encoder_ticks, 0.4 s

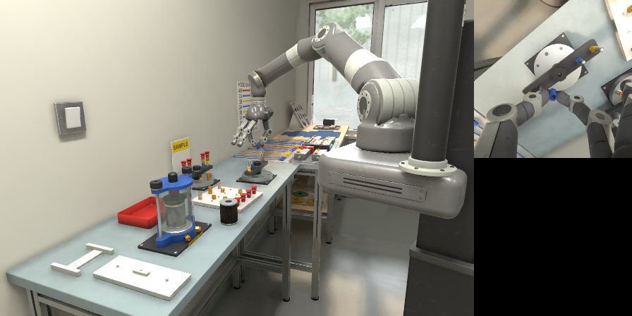R joints 44 56 38 64 -55 82 -103, 696 -283 1020, 0 3 -100, 32 95 3, 10, tips 0 -18 176, 30 112 167, 0 16 178, -30 110 167. Torso joints 827. Base. Camera -173 772 1257, 67 -71 -22, -73 -69 -3
2548,2686,2478,2779,1426,2986,871,10,0,-18,176,30,112,167,0,16,178,-30,110,167,827,0,0,2048

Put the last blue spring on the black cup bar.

2537,2735,2453,2705,1422,2993,867,0,0,-16,175,30,112,167,0,10,176,-30,110,167,827,0,0,2048
